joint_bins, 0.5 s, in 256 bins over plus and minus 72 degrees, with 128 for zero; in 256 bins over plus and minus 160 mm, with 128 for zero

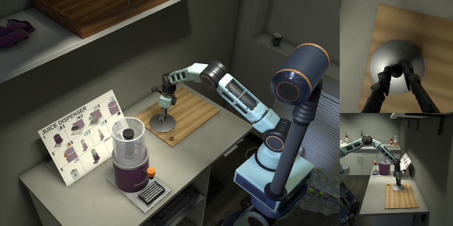R joints -14 58 -18 75 28 44 -45, 667 53 852, 12 7 -99, 50 -86 0, 28. Torso joints 395. Base. Camera -401 1051 2245, 52 -52 -68, -69 -72 2

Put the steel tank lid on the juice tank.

128 126 128 129 127 130 129 2 128 128 128 128
